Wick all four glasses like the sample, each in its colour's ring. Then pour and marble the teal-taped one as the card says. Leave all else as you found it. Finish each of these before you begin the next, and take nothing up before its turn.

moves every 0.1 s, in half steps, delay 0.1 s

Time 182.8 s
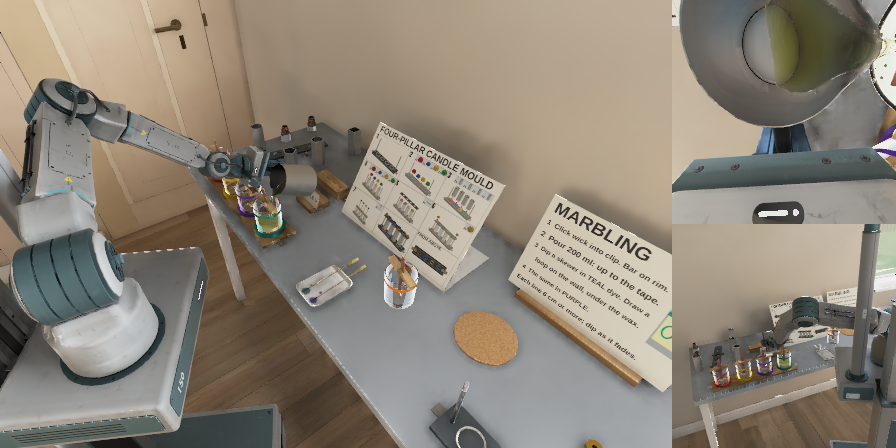C541 R453663503568545558464589473014e364579426

hold
R500498497500500497500
R501496498
R500496497501500496500
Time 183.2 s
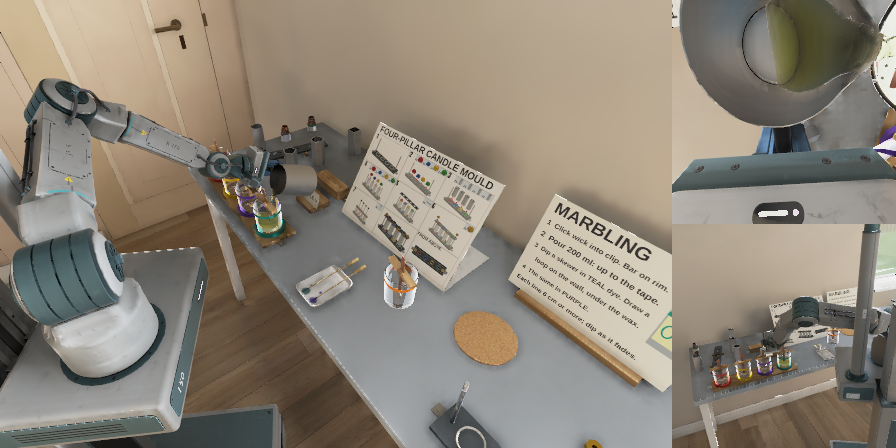C541 R453663503568544559465590474014e364579426

hold
R498498499e504496501
R500496500500500497500
R501496498
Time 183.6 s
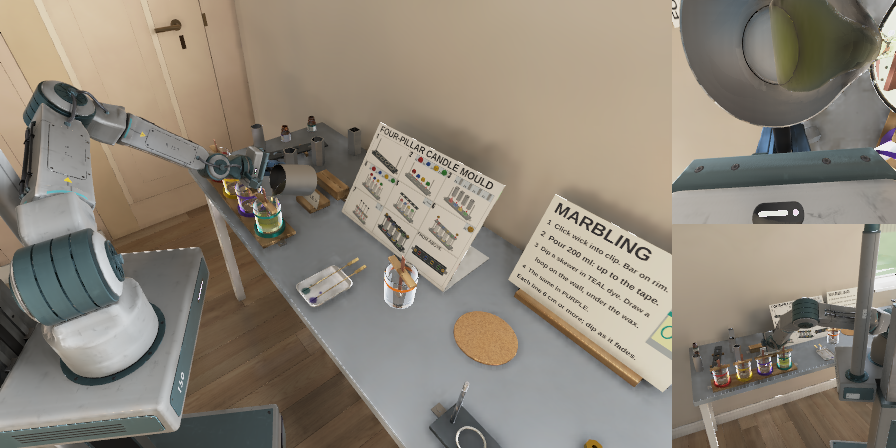C541 R453663503569542559466591475014e364579426

R500496497500500497500
hold
R501496498500500497500
hold
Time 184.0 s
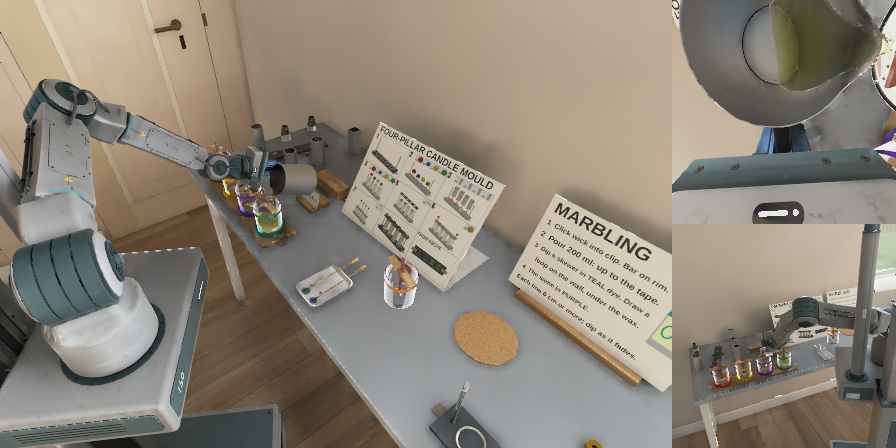C541 R453662503569541559466591475014e364579426

R498496499501500496500
Re504496501
hold
R501496498501500498500
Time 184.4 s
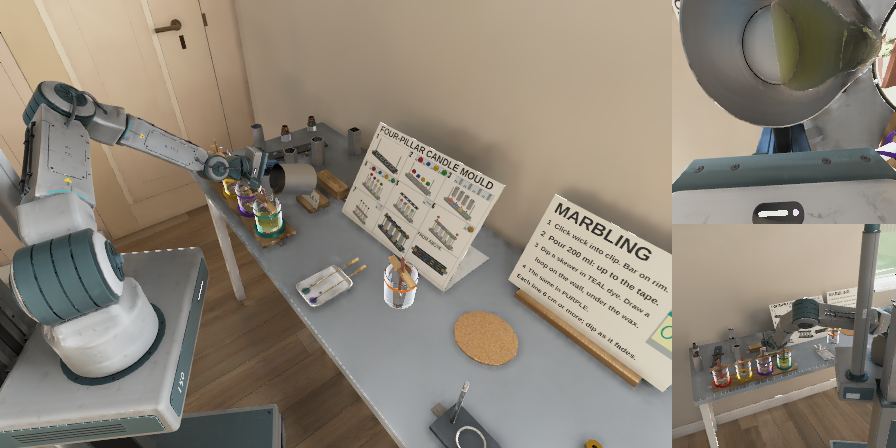C541 R453662503570540560468592476014e364579426

hold
R498496499
R500496497500500497500
hold
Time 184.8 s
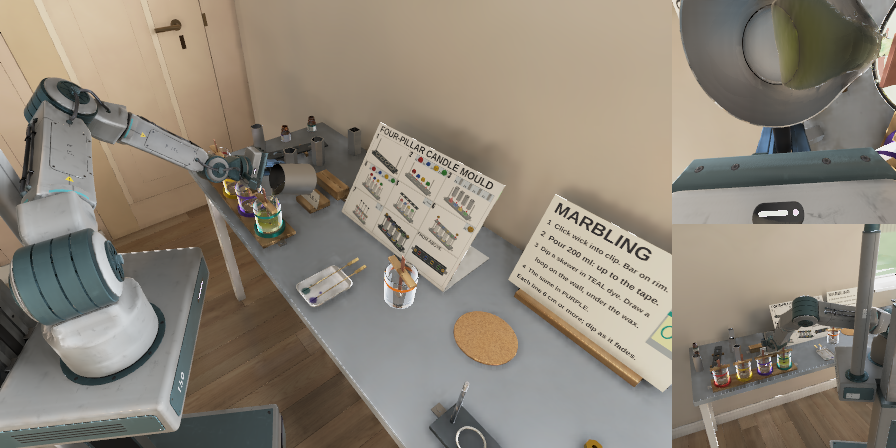C541 R453662503570539560468592477014e364579426

R500496497500500497500
R501496498500500497500
R501498498501500496500e506498502
R498498499e509494502
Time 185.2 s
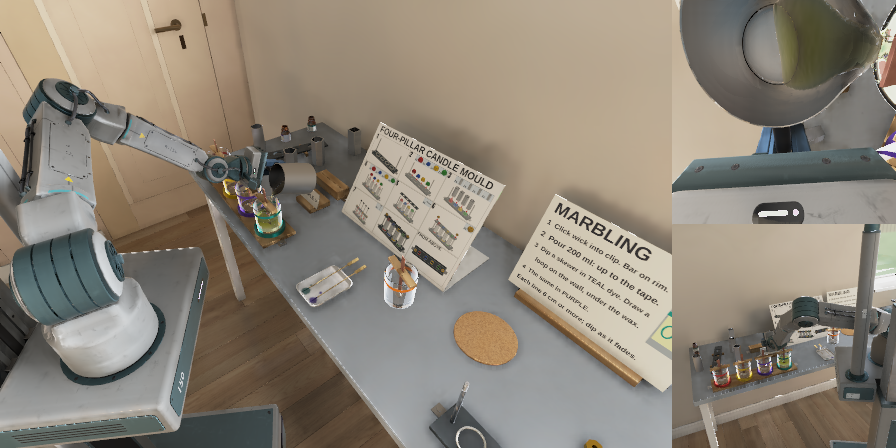C541 R453661503570538560470593478014e364579426

Re503496500
R498496499501500498500e496504499
Re493508499
R500496497500500497500
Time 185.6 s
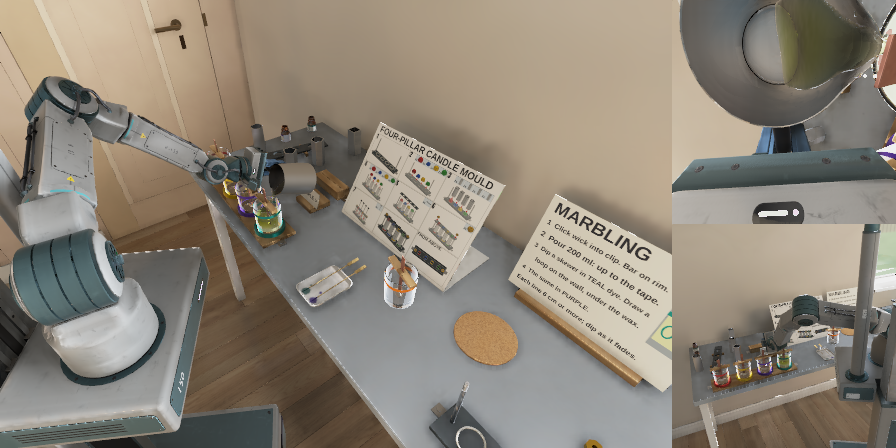C541 R453661503571536561471593479014e365579426

R500496497500500497500
hold
R501496498500500497500
hold
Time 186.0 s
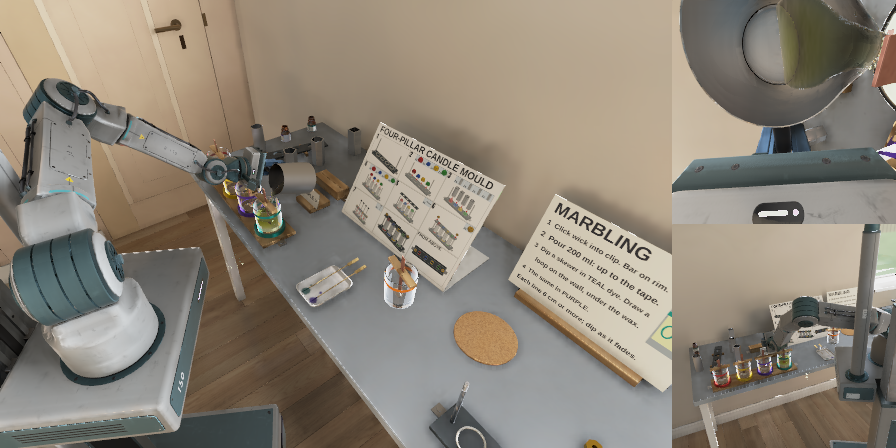C541 R453661503571535561471594479014e364579426

hold
R500504500496500505500e504498501
R501510498493500509500e509492502
R501514498489500514500e519480502
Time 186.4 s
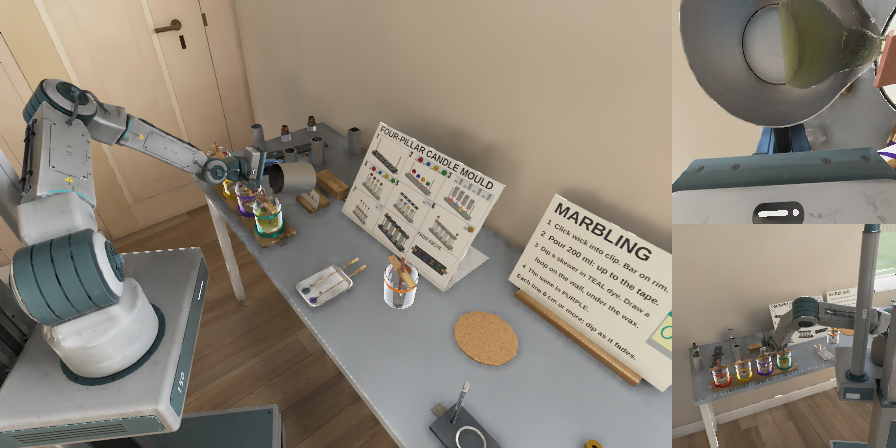C541 R453661503570538560469593478014e365578426

R501514498488500516500e526476502
R502518501485500519500e535474504
R503520500484500521500e539472505
R501520498483500522500e540472503
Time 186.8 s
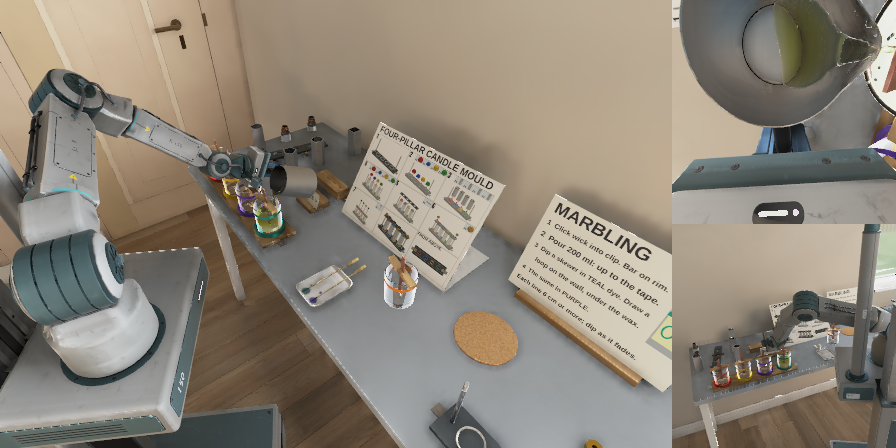C541 R453665503565552556458586470014e372573427

R500518497482500524500e543474503
R498514499481500521500e544474502
R500510497482500519500e537480501
R498508496490498513500e520490500
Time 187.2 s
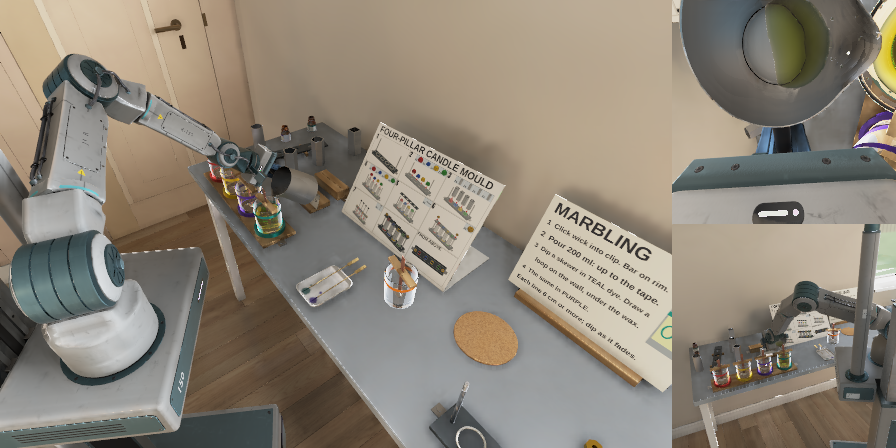C541 R453669503555568549445573460014e381567427

R498502499496498505500e504500501
Re494504501
Re493504499
R500498497e493502499
